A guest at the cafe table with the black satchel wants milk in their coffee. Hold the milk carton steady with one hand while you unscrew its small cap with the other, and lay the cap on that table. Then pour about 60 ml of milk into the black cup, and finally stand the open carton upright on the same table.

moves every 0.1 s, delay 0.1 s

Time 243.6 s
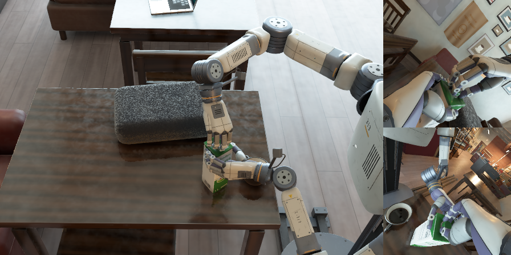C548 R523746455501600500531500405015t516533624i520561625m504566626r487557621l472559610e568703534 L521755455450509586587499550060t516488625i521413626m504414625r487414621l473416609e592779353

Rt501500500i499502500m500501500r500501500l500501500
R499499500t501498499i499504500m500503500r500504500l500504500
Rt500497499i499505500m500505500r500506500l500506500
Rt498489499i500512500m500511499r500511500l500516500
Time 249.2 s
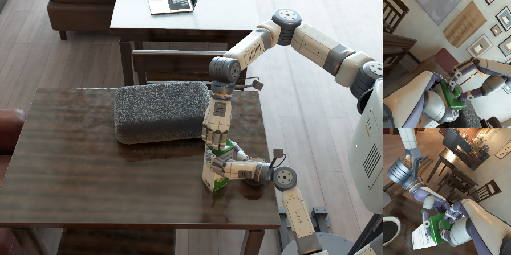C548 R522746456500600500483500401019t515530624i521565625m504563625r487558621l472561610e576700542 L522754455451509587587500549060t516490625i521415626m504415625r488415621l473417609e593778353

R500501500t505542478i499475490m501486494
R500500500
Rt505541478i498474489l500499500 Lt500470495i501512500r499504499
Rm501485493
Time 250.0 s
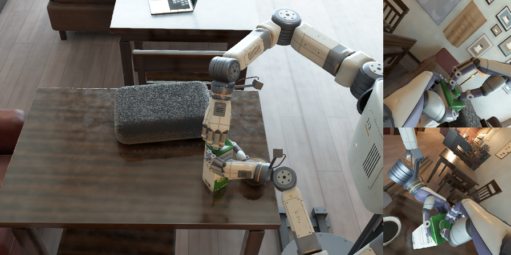C548 R522746456500600500484500401018t515531624i517565625m504564625r487558621l472560610e576700542 L522755455451509587587500549060t516490625i521415626m504415625r487416621l473417609e593778353

R500500500500494500500
R500500500500494500500
R500500500500496500500
R500500500500498500500
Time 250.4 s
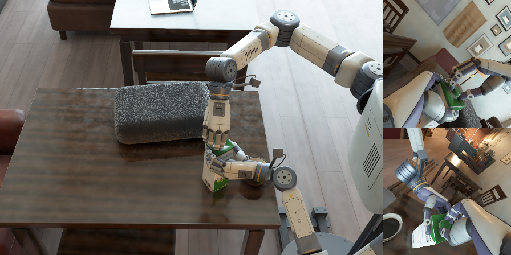C548 R522746456500600500493500400018t517532624i517565625m504563625r487558621l472560610e575701541 L522755455451509587587500549060t516490625i521415626m504415625r487416621l473417609e593778353

Re500495499 Lt499470495i500512499r501505500
Rt502541478m501485494 Le498502500
Re500500500
hold
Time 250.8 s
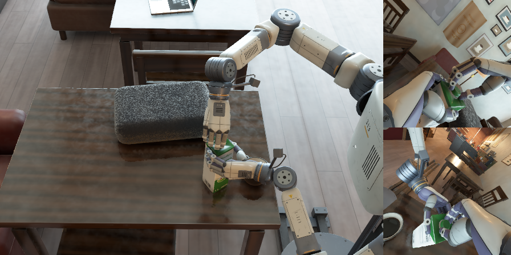C548 R522746456500600500494500400018t517532624i517565625m504563625r487558621l472560610e575699541 L522754455451509587587500549060t515490625i521415626m504415625r487416621l473417609e592780353

R501500500
hold
R500500500500497500500
R500500500500494500500t501541478i503473489
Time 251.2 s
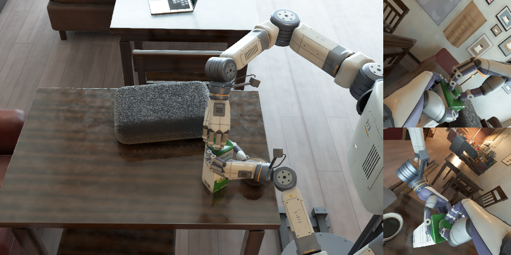C548 R522746456500600500494500400018t517532624i517565625m504563625r487558621l472560610e575700541 L522755455451509587587500549060t515490625i521415626m504415625r487415621l473416609e592779353

R500500500500493500500
R500500500500494500500
R500500500500496500500
Rt499540479i504472489
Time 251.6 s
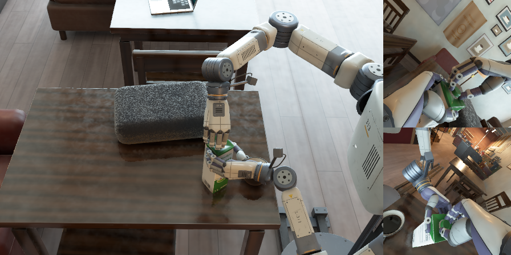C548 R522746456500600500503500400018t517532624i516566625m504563625r487558621l472560610e573701540 L522755455451509587587500549060t515490625i521415626m504415625r487415621l473416609e592779353

hold
hold
R501500499500497500500
R500500499500494500500t498540479i504471488
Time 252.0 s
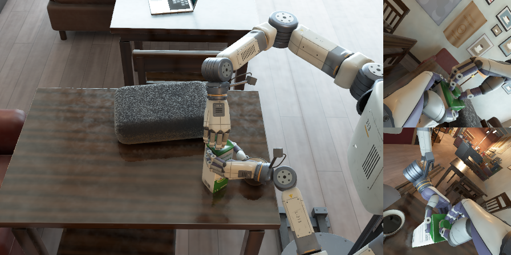C548 R522746456500600500504500400018t517532624i516566625m503563625r487558621l472560610e573701540 L522755455451509587587500549060t515490625i521415626m504415625r487415621l473416609e592779353

R500500500500492500500
R500500500500493500500t496540478i502472488
R501500500500495500500t497540479i498475490
Ri495478491
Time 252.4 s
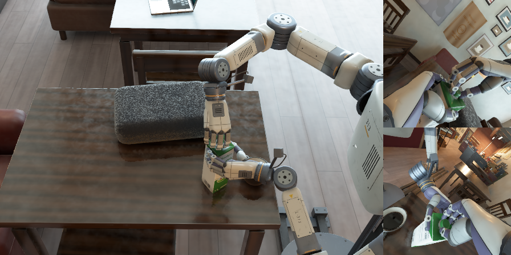C548 R522746456500600500513500401015t516533623i528562625m504563625r487558621l472560610e572702538 L522754455451509586587500550060t515490625i521415626m504416624r487416621l473417609e593779353

Ri492484493m501484492
Rt499538480i493482493
Ri494479491m502482492
R500500499501498500500 Lm500513497l501500500
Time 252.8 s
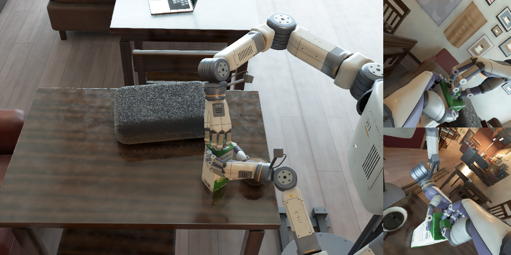C548 R522746456500600499514500401015t514534623i525564625m501565626r487558621l472560610e572702538 L522754455450509586587500550060t516490625i521415626m504416625r487416621l473417609e593779353

R500500499501497500500t501536481i495477491
R500500499500496500500
R499500499500496500500i496476490m504480491 Lm500514497l499502501
hold
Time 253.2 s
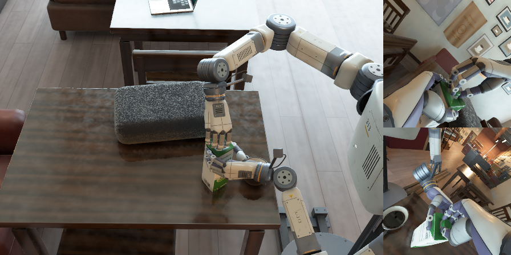C548 R523746456500600500518500402016t514534623i523564625m502566626r487558621l472560610e571702538 L522754455451509587587500550060t516490625i521415626m504415624r487416621l474416609e592779353

hold
Lt499471495l501500500
Rt503539480i502475490m500480491
hold
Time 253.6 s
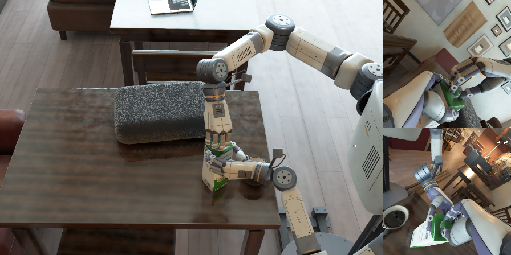C548 R523746456500600500520500402018t513532623i518564625m504566626r487558621l472560610e570702537 L522754455451509587587500549060t516490625i521414626m503415624r487416621l473417610e592779353

hold
Ri498478490m503480490
hold
Lt497471495i500513500m501514497r501505500l500499500
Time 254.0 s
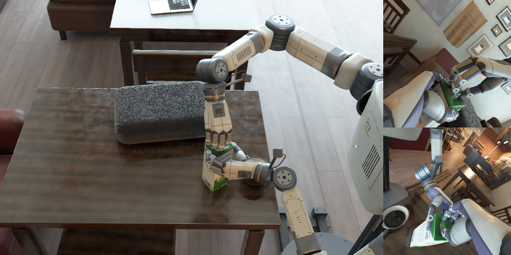C548 R523746456500600500520500402016t513533623i523562625m503566626r487558621l472560610e570702537 L522754455451509587587499549060t516490625i521414626m503415624r487416621l474417609e592779353

hold
Ll499500500
hold
hold
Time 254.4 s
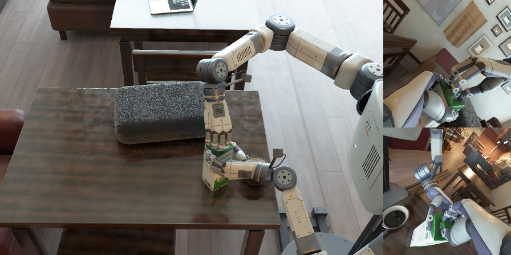C548 R523746456500600500520500402016t513533623i523562625m504566626r487558621l472560610e570702537 L522754455451509587587499550060t516489625i521414626m503415624r487416621l473416609e592779353

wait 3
Rt504538480i497479491m501479490
hold
hold
R500500500
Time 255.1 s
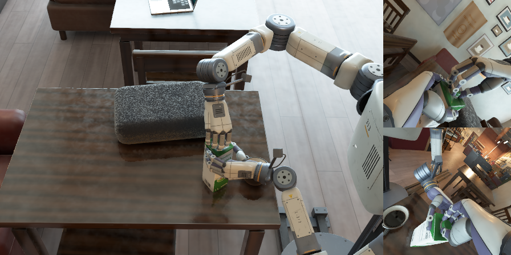C548 R523746456500600500520500402016t513533623i522562625m502565626r487558621l472560610e570702537 L522754455451509587587499550060t516489625i521414626m503415624r487415621l473416609e592779353

hold
hold
Rt505538480m504479489
Rt504534484i498481492m504482492
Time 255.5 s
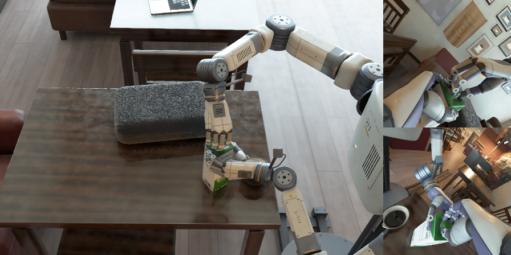C548 R523746456500600500520500402016t513533623i522562625m501565626r487558621l472560610e570702537 L522754455451509587587499549060t515489625i521414626m503415624r487415621l473416609e592779353

Rt501515495i499492497m501492497
Rt499500500i500501500m498500500r500501500l500501500
Rt499498500i500502500m498503500r500503500l500503500 Lt496471495m501514497
Rt499496500i500504500m499505500r500505500l500505500
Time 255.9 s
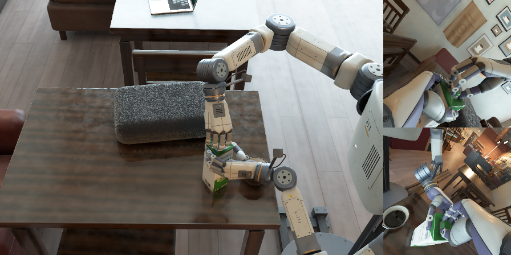C548 R523746456500600500520500402018t514531624i522563625m502566626r487558621l473560610e570702537 L522754455451509587587500549060t515489625i521414626m503415624r487415621l473416609e592779353

Rt500489500i499511500m500511499r500511500l500513500
Rt500488500i499512500m501507499r500512500l500511500
Rt501492500i499506500m502503499r500510500l500510500
Rt501498500m502499500
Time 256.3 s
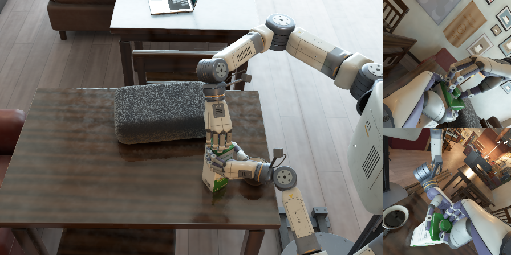C548 R523746456500600500520500402037t514522624i522573625m502575625r487569621l472571610e570702537 L522754455451509587587499549060t514490625i521415626m504415624r487415621l473416609e592779353

Ri500498500
hold
R500499500500505500500
R499499500500511500500 Lt498471495i500512499m501514497
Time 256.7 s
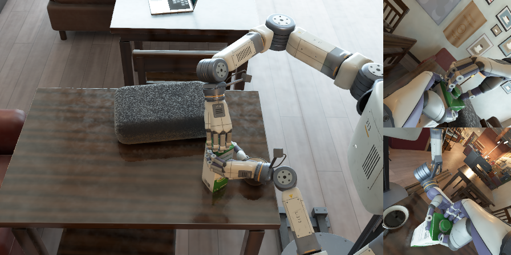C548 R523746456500600500520500402039t515519624i521574625m504574625r487574621l472576610e570702537 L522754455451509587587499549060t514490625i521415626m504415624r488415621l473416609e592779353

R499499500500520500500
R500500500500528500500
R500499500499522500500
R500499499499509500500
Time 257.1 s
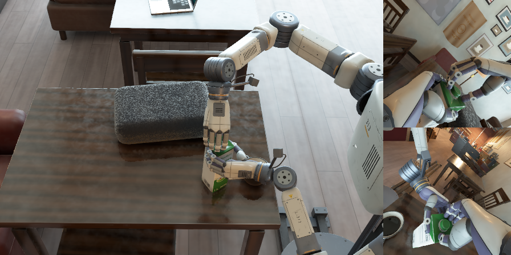C548 R522746456500600500497500400039t515520624i521574625m504574625r487574621l472576610e575701541 L522754455451509587587499549060t514490625i521415626m504415624r488415621l473416609e592779353

hold
Lt499470495i500511500
Rt500501501i500499500m500499500r500499500
R500500501t501506500i500497500m500498500
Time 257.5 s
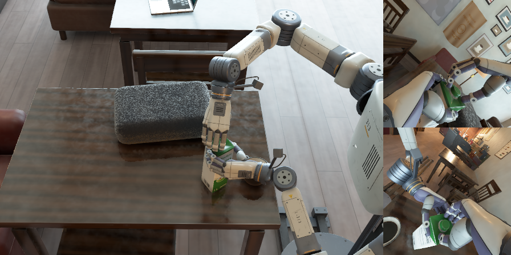C548 R522746455500600500484500401039t515520624i521574625m504574625r487574621l472576610e576701542 L522754455451509587587500549060t514490625i521415626m504415624r488415621l473416609e592779353

Rt500502500i500498500m500497500r500498500l500499500
Rt500505500i500496500m500495500r500496500l500497500
Rt500504500i500496500m500495500r500496500
Ri500496500m500495500r500496500l500496500
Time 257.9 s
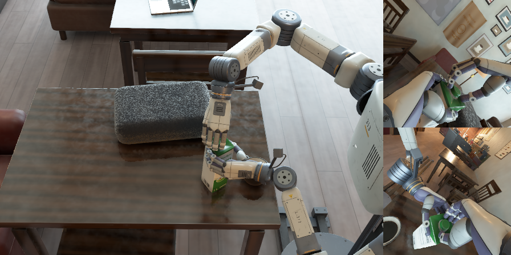C548 R522746456500600500484500401033t515523624i521571625m504571625r487572621l472575610e576701542 L522754455451509587587500549060t514490625i521415626m504415625r488415621l473416609e592779353

Rt500504500i500496500m500495500r500496500l500496500 Lt500470495
Rt500504500i500495500m500495500r500496500l500496500
Ri499500500m500495500r500496500l500495500
Rt500499500i500501500m500497500r500496500l500495500
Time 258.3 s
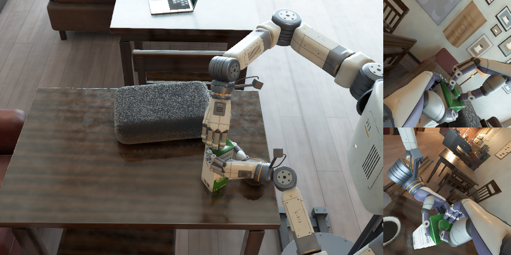C548 R522746456500600500484500401023t515528624i521567626m504565626r487566621l472570610e576701542 L522754455451509587587500549060t514490625i521415626m504415625r488415621l473416609e592779353

Rt501509498i500495499m500498499r500494500l500493500
Rt502519494i500489497m501495497
Rt502520494i499488497
Rt501519494m501493498r500498500l500498499
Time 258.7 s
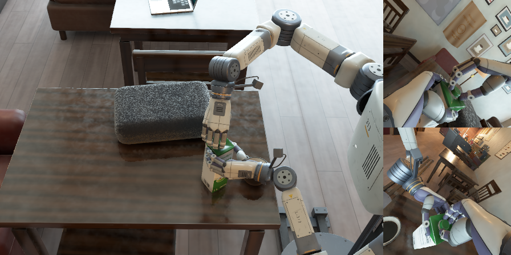C548 R522746456500600500484500401020t516530624i521566625m504564626r487560621l472563610e576701542 L522754455451509587587500549060t514490625i521415626m504415625r488415621l473416609e592779353

Ri499488497m500493498
Lt501470495
Rt501519493i500487496
Rt502522492i499486496m501492497
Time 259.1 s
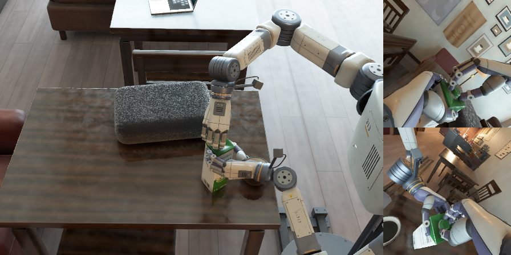C548 R522746456500600500484500401019t515531624i521566626m504563626r487558621l472561609e576701542 L522754455451509587587500549060t515490625i521415626m504415625r488415621l473416609e592779353

R500500500500492500500t503528488i499482494m501490496
R500499500500481500500t503530488e490499491
R500499500500476500500t502531487i499480493m501488495r500499500l500499500
R500499499500476500500t501533485i499477492m501488495
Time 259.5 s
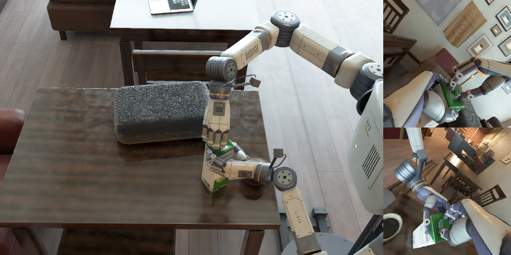C548 R522746456500600500497500400018t518532624i521566626m504563626r487558621l472561609e574701541 L522754455451509587587500549060t515490625i521415626m504415624r488415621l473416609e592779353

R501500499500479500500t499535483i499475491m501488495
R501500500500482500500
R501499500501488500500t498535483
hold
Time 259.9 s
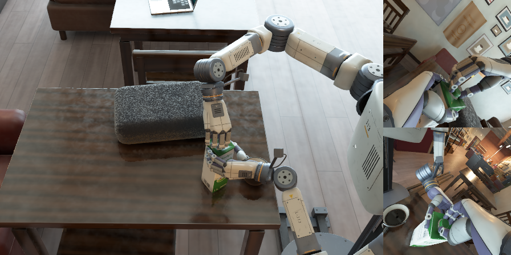C548 R522746456500600499527499404016t521533624i520567626m504561625r487558621l472560609e569703536 L522754455451509587587500549060t515490625i521415626m504416624r488416621l473416609e592779353

Rt495534483i500474490
hold
hold
R502499500500497500500t493534483
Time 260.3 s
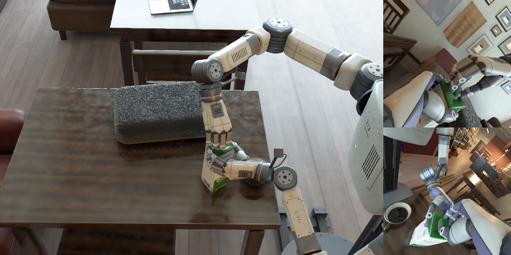C548 R522746456500600500531500405016t521533624i520567626m504561625r487557621l472560609e568703535 L522754455451509587587500549060t515490625i521415626m504416624r488416621l473416609e592779353

R502499500500495500500
R502499500500493499500
R502499500500493499500t492533484
R502499500500495500500 Lt502469495r500505499l500501500
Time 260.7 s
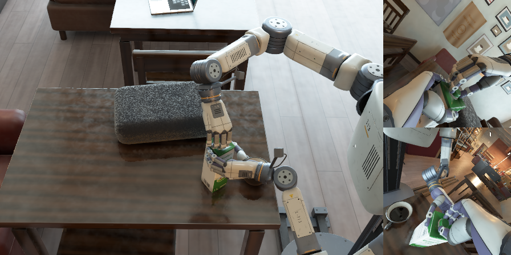C548 R522746456500600499537500407016t521533623i520567626m503561625r487557621l472560609e567703534 L522754455451509587587500550060t515491625i521416626m504416624r488416621l473416609e593780354

R502499500501497500500
Rt490533484
hold
hold
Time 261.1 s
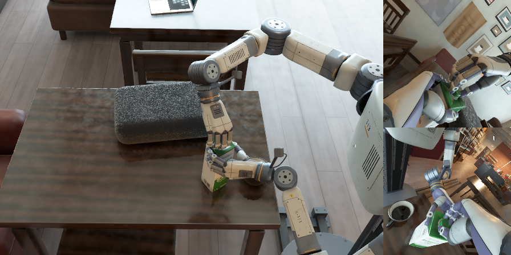C548 R522746456500600500541500409016t521533624i520567626m503560625r487557621l472560609e566703533 L522754455450509586587500550060t515491625i521416626m504416624r488416620l473417609e593780354

R502499500500498500500t489533484
R503499501
R503499501500497500500t488533484
R503499501501496500500
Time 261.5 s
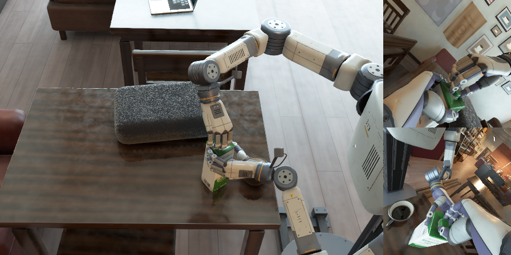C548 R522746456500600499541500409016t521533624i520567626m503561625r487557621l472560609e566703533 L522754455450509586587500550060t515491625i521416626m504416624r488416620l473417609e593780354

R503499500501496500500
R502499500
hold
hold
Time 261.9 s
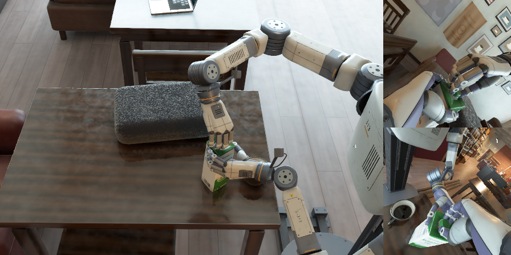C548 R522746456500600500545500411016t520533624i520567626m503562625r487557621l472560609e566703532 L522754455450509586587500550060t515491625i521416626m504416624r488416620l473417609e593780354

R501499500t489534482m502488494
R500499499500498499500t490535482i500473489m502487494
R500499499
R500499499500497500500
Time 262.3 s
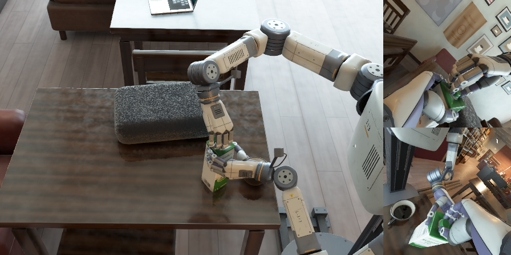C548 R522746456500600500545500411016t520533624i520567626m503562625r487557621l472560609e566704532 L522754455450509586587500550060t515491625i521416626m504416624r488416620l473417609e593780354

R499499499
R499499499500497500500
hold
hold
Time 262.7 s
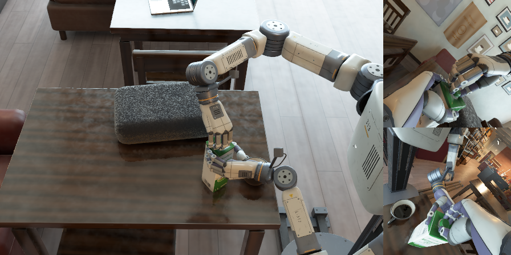C548 R522746456500600500547500412016t520533624i520567626m504562625r487557621l472560609e565704531 L522754455450509586586500550060t516491625i521416626m504416624r488417620l473417609e593780354

hold
hold
hold
hold
hold
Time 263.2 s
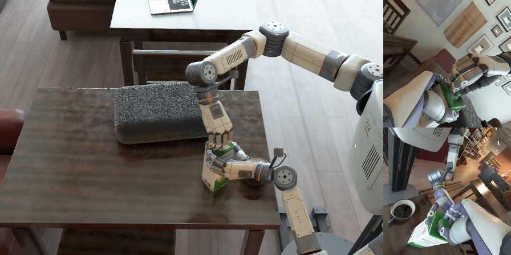C548 R522746456500600500547500412016t520533624i520567626m504562625r487557621l472560609e565704531 L522754455450509586586500550060t516491625i521415626m504416624r488417620l473417609e592780354

R500499499500498500500
R499499499500497500500
R499499498500496500500
R499499498500496500500
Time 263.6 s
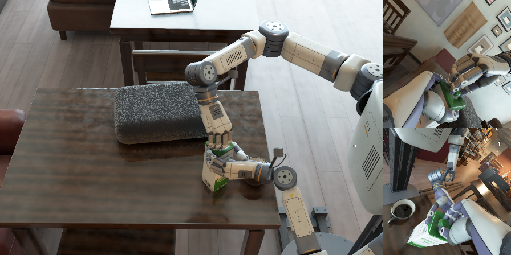C548 R521746455500600500549500413016t520533624i520567626m504562625r487557621l472560609e565704530 L522755455450509586586500550060t516491625i521415626m504416624r488417620l473417609e592780354

Lt499470495l500501500
hold
R500499499500498500500
hold
